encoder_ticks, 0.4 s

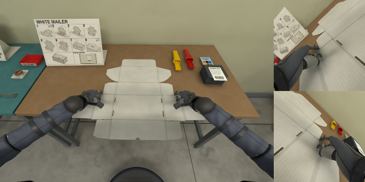R joints 12 45 -34 110 16 -57 43, 516 -250 800, 12 1 -99, 99 5 12, 0, tips 33 78 95, 29 111 120, 6 40 64, -10 38 58, -22 37 54. L joints 21 48 -46 109 16 -56 50, 523 234 799, 12 -1 -99, -99 8 -12, 0, tips 33 -78 94, 29 -112 121, 6 -40 64, -10 -38 59, -22 -37 55. Torso joints 714. Base. Head 0 52. Camera 125 0 1419, 62 0 -79, 0 -100 0
2187,2565,1662,3301,2236,1400,2534,0,33,78,95,29,111,120,6,40,64,-10,38,58,-22,37,54,2283,2599,1529,3287,2227,1416,2618,0,33,-78,94,29,-112,121,6,-40,64,-10,-38,59,-22,-37,55,714,0,0,2048,2048,2640

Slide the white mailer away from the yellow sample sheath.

2171,2574,1665,3317,2233,1397,2541,0,33,78,95,28,106,123,6,41,63,-10,38,58,-22,38,54,2270,2607,1528,3306,2225,1405,2625,0,33,-79,95,28,-103,124,6,-40,64,-10,-38,59,-22,-37,55,714,0,0,2048,2050,2638
